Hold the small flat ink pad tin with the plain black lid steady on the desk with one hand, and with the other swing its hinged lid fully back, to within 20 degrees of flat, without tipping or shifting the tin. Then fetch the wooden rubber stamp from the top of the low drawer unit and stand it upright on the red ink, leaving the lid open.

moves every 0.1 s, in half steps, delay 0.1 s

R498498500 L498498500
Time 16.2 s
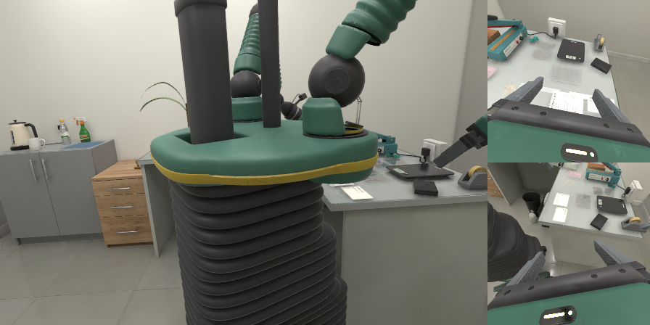C515 R624545408495568573592475530110e589435380 L585554538580559505502506400110e519436525

B500503496
B501511485
B502521471
R495494507 B503531458
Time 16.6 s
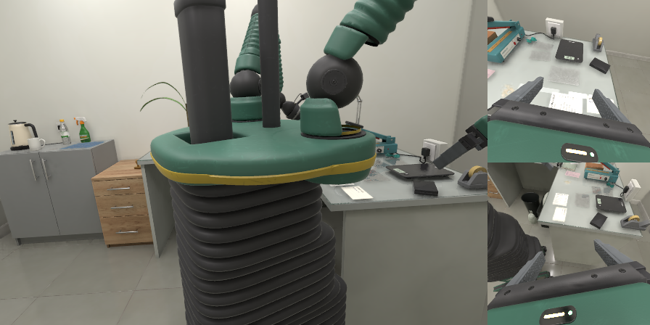C515 R623546406497567574593475527110e587435380 L588553537580559503498507400110e521437527

B504539447
B506546438
B507550432
B507551429
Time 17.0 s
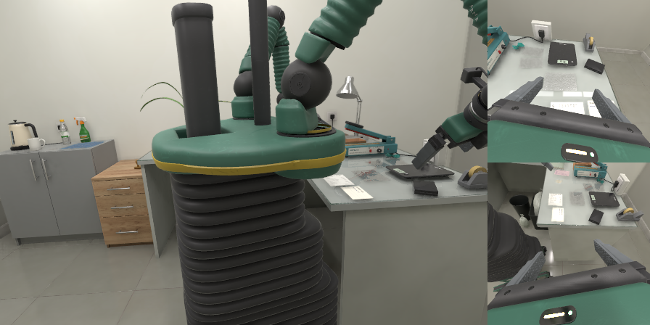C515 R608545406512568573596475508110e567434387 L601554541579559486479506402110e534437545

B507550429
B506547433
B505542441
B504535450
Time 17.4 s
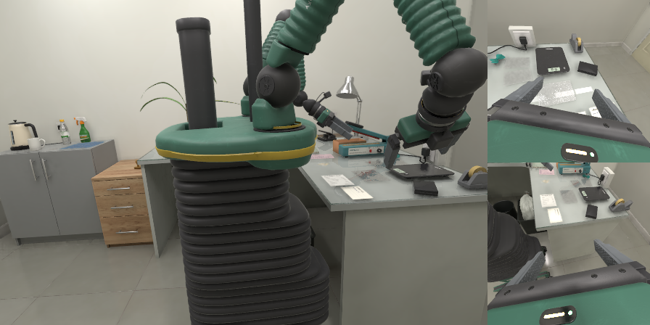C515 R595545407526568569596475488110e551435396 L615554541575559470459506409110e550437557

B503527461
B502518475
B501508490
hold
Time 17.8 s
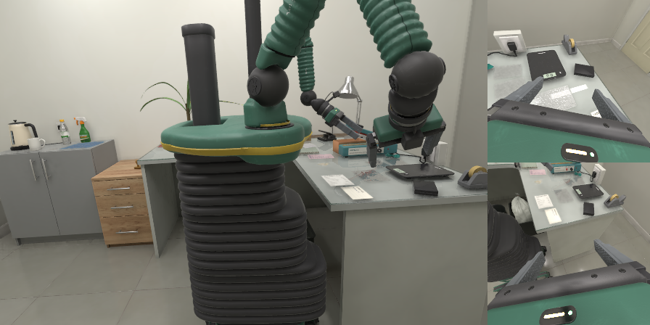C515 R590545409532568566595475480110e545435400 L621554540572559464452506413110e557436561

hold
hold
hold
hold
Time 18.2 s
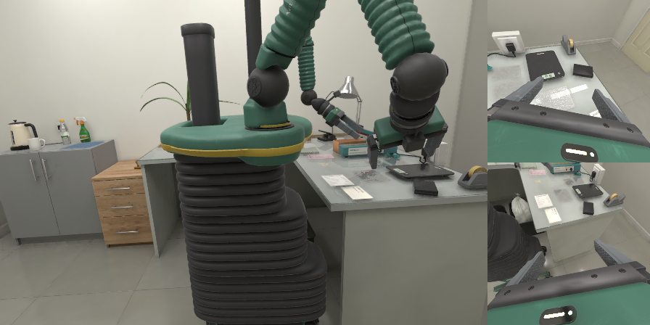C515 R589545407532568567595475480110e545435400 L620554539572559464452506413110e557436561

hold
hold
hold
hold
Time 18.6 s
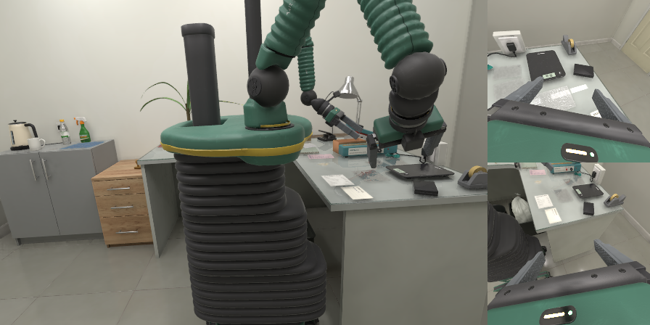C515 R590545408532568566595475480110e545435401 L621554540572559464452506413110e557437561

hold
Re482500486
Re470500476
Re468500475
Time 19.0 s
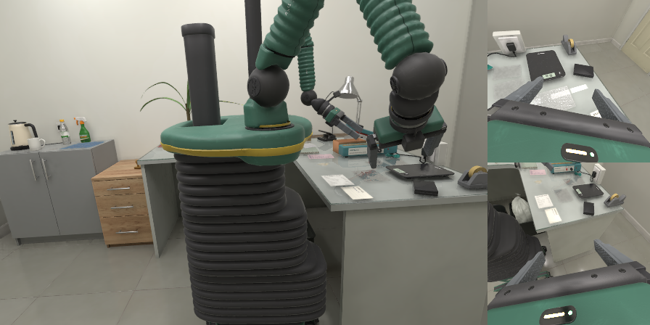C515 R590545408532568566595475480110e544435400 L621554539572559464452506413110e557437561

Re470502478
R500498502500500500480e472502478 L500498500500500500460
R516500509498502502500e488502487 L507500497505504497460
R539504518496504501500e510502502 L516502493511510494460
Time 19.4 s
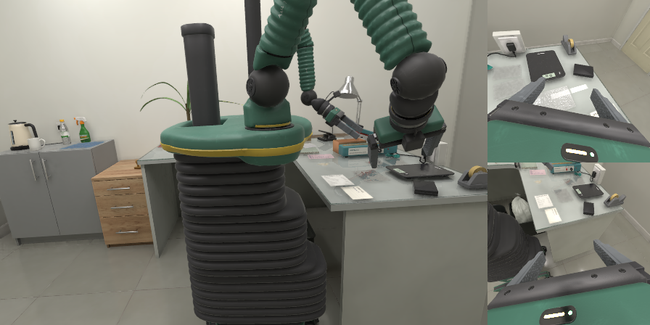C515 R591545408532568566595475480093e537435394 L621554539572559464451508413087e558437561

R566508529495506503500e528506512 L527508489518514491460
R586512541493508505500e540508516 L535510487523518488460
R592514549491508506500e545508519 L538510483525522487472
R590514552491508506500 L538512481525522487500
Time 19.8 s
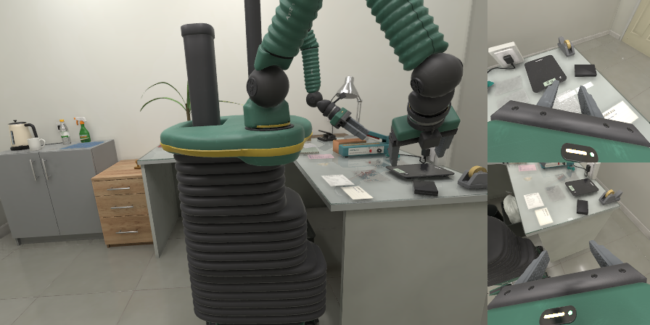C515 R608549416532573561595478477090e545436397 L628556536572559464441525423031e563440559

R580516559491510506500 L536514481525522487500
R570518569491510504500 L533516480527522487500
R560520577489510504500 L533518480527522487500
R550524585489510506500 L531520478525522487500
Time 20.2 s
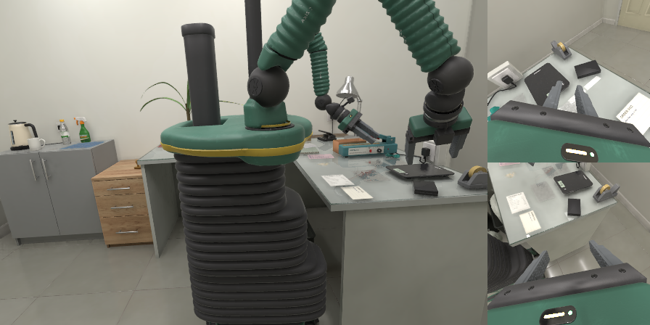C515 R624553430532578554594481472090e554439404 L637561531572559463433545441031e570444555

R545526590491510506500 L529522477525520487500
R543530592491510504500 L529524477525520487500
R541534590489510506500 L529526475525522487500
R542536588489510506500 L527530477527522487500
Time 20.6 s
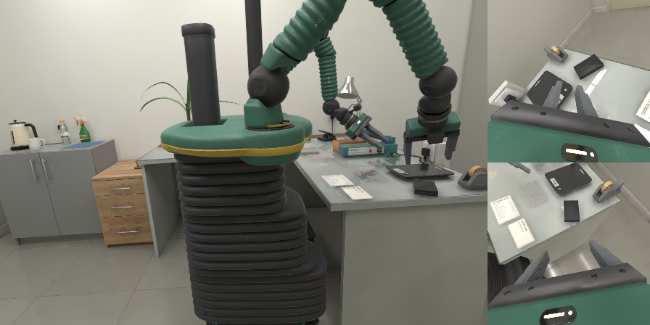C515 R633559448531582547593483468090e562441411 L643566527571559463430559459031e576448551

R544538586489510506500 L523532476527520487500
R545542584489510506500 L521532476525520487500
R545544580491510506500 L521534476525522487500
R546544576491510506500 L519538475527522487500
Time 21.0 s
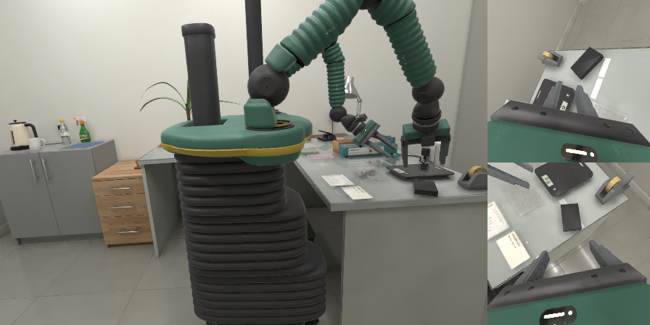C515 R643569466529587539592486462090e573447427 L648573522571559463432572484031e583455545

R549546571491508504500 L517540475527520487500
R552546567489508504500 L515540474525520487500
R555546564489508504500 L515542476525522487500
R555544562491508504500 L513542476525520489500
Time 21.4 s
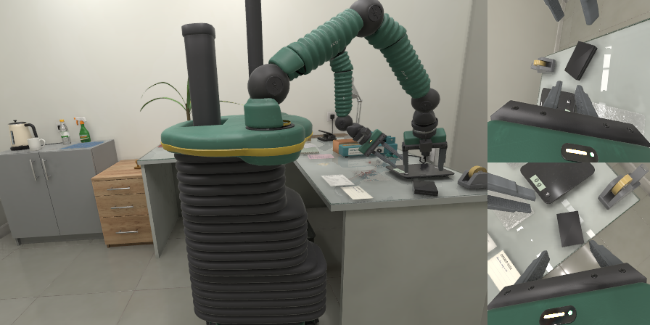C515 R655581483527592530590488457090e582463453 L653584515571560463440579513031e590467536

R543536551493508503500 L510534480522516490500
R530526536494506501500 L505524483516512493500
R517512518 L500510490509508496500
L499500496
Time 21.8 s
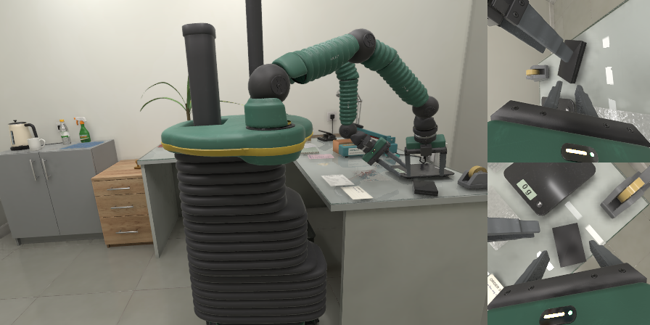C515 R663587492526593525588488454090e583476464 L655590512571560463446580528031e593472530

hold
hold
hold
hold
R496494497 L496496499
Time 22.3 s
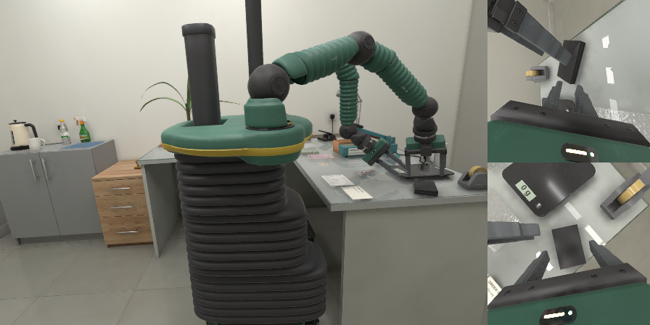C515 R663587492526593525588488454090e583476464 L655591512571560463447580528031e593472530

L496494499
R496494497
hold
L498496498
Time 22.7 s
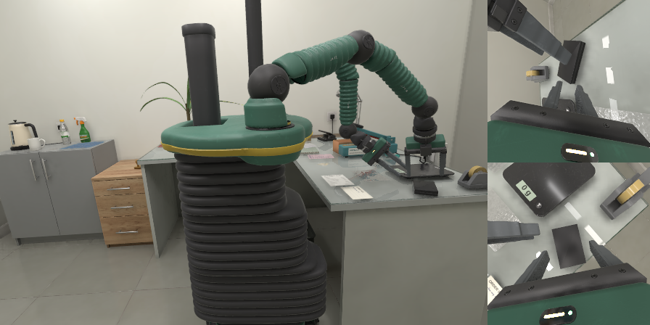C515 R663587492526593525588487454090e583475464 L655590512571560463447580528031e593472530

hold
R500500500 L499498496
R503508505 L503500495
R506520511e511530494 L507504493
R511530516500498500500e516546493 L512510490500498500500
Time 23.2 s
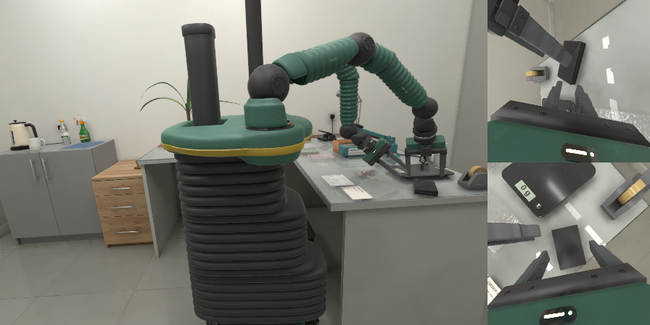C515 R663588493526593525588487454090e583477464 L656591512571560463447580528031e593472530

R513534515e515552495 L515512487
R511532514e510550500 L515510487
R506528509e507544504 L513510488
R501524504 L513510488
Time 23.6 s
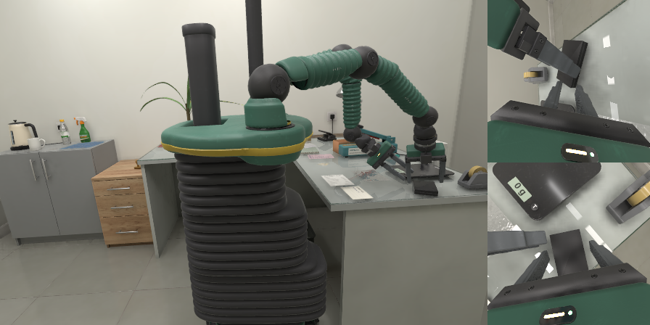C515 R666596496526593525588488455090e586486463 L659594509571560463446580528031e594476529

R500518502 L513508488
R498514500 L508508489
R498508500 L505504493
hold
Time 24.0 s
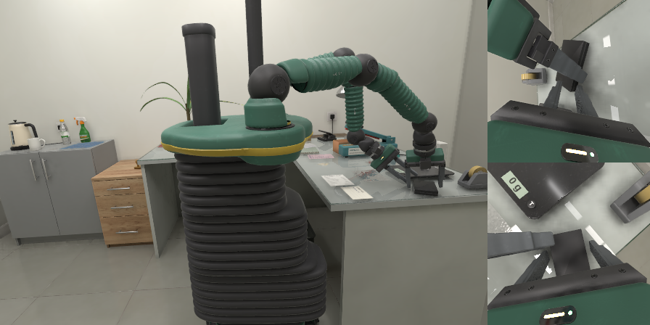C515 R667600497526593525588488455090e586491464 L662596507571560463446580527031e594479527

hold
hold
R496502497500500500493
hold
R498500498500500498493
